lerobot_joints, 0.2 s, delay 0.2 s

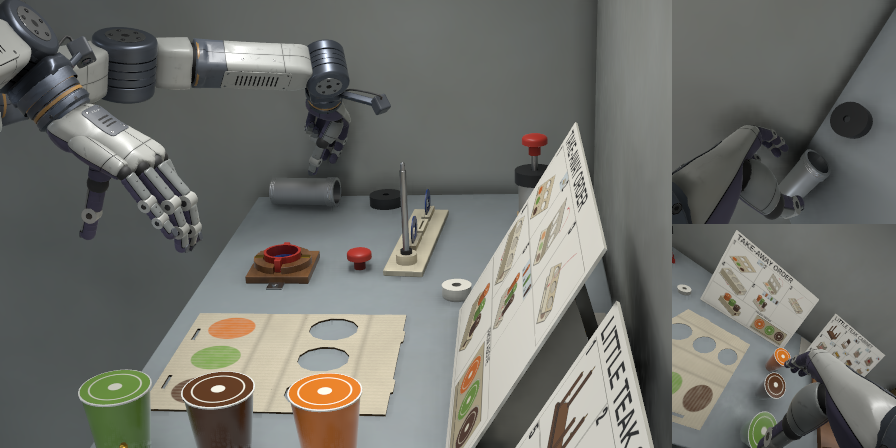R joints 110 12 -87 113 -106 95 -80, 448 59 251, 0 0 -100, 100 0 0, 96, tips 15 -12 123, 21 106 124, 4 106 125, -13 107 122, -28 104 102. L joints 88 72 -101 40 58 -76 55, 397 836 84, -37 1 -93, -6 -100 1, 65, tips 15 -7 125, 24 -87 125, 6 -87 126, -10 -40 67, -21 -39 59. Torso joints 680. Base. Camera 942 -838 614, -28 89 -35, 96 28 -7
{"right_j1.pos": 110.2, "right_j2.pos": 11.7, "right_j3.pos": -87.4, "right_j4.pos": 112.5, "right_j5.pos": -105.6, "right_j6.pos": 95.4, "right_j7.pos": -80.2, "right_grip.pos": 100, "right_thumb_x.pos": 14.9, "right_thumb_y.pos": -12.0, "right_thumb_z.pos": 123.1, "right_index_x.pos": 21.1, "right_index_y.pos": 105.7, "right_index_z.pos": 124.2, "right_middle_x.pos": 3.9, "right_middle_y.pos": 106.3, "right_middle_z.pos": 125.3, "right_ring_x.pos": -12.5, "right_ring_y.pos": 106.7, "right_ring_z.pos": 121.6, "right_little_x.pos": -28.1, "right_little_y.pos": 104.4, "right_little_z.pos": 102.2, "left_j1.pos": 87.6, "left_j2.pos": 72.0, "left_j3.pos": -101.4, "left_j4.pos": 39.7, "left_j5.pos": 58.2, "left_j6.pos": -76.5, "left_j7.pos": 55.0, "left_grip.pos": 67, "left_thumb_x.pos": 14.7, "left_thumb_y.pos": -6.9, "left_thumb_z.pos": 124.6, "left_index_x.pos": 23.7, "left_index_y.pos": -86.7, "left_index_z.pos": 125.4, "left_middle_x.pos": 6.3, "left_middle_y.pos": -86.6, "left_middle_z.pos": 125.5, "left_ring_x.pos": -9.9, "left_ring_y.pos": -40.3, "left_ring_z.pos": 66.6, "left_little_x.pos": -21.0, "left_little_y.pos": -39.2, "left_little_z.pos": 59.4, "t1.pos": 679.6, "forward.pos": 0.0, "left.pos": 0.0, "turn_left.pos": 0.0}

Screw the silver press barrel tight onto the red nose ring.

{"right_j1.pos": 110.1, "right_j2.pos": 11.7, "right_j3.pos": -87.4, "right_j4.pos": 112.5, "right_j5.pos": -105.6, "right_j6.pos": 95.4, "right_j7.pos": -80.3, "right_grip.pos": 100, "right_thumb_x.pos": 14.9, "right_thumb_y.pos": -12.0, "right_thumb_z.pos": 123.1, "right_index_x.pos": 21.1, "right_index_y.pos": 105.6, "right_index_z.pos": 124.3, "right_middle_x.pos": 3.9, "right_middle_y.pos": 106.3, "right_middle_z.pos": 125.3, "right_ring_x.pos": -12.6, "right_ring_y.pos": 106.7, "right_ring_z.pos": 121.6, "right_little_x.pos": -28.1, "right_little_y.pos": 104.4, "right_little_z.pos": 102.2, "left_j1.pos": 86.5, "left_j2.pos": 70.6, "left_j3.pos": -101.6, "left_j4.pos": 37.3, "left_j5.pos": 58.2, "left_j6.pos": -76.0, "left_j7.pos": 55.3, "left_grip.pos": 68, "left_thumb_x.pos": 14.8, "left_thumb_y.pos": -6.9, "left_thumb_z.pos": 124.6, "left_index_x.pos": 23.6, "left_index_y.pos": -86.3, "left_index_z.pos": 125.5, "left_middle_x.pos": 6.3, "left_middle_y.pos": -86.5, "left_middle_z.pos": 125.6, "left_ring_x.pos": -10.0, "left_ring_y.pos": -40.1, "left_ring_z.pos": 66.3, "left_little_x.pos": -21.5, "left_little_y.pos": -39.3, "left_little_z.pos": 59.5, "t1.pos": 679.6, "forward.pos": 0.1, "left.pos": 0.0, "turn_left.pos": 0.0}
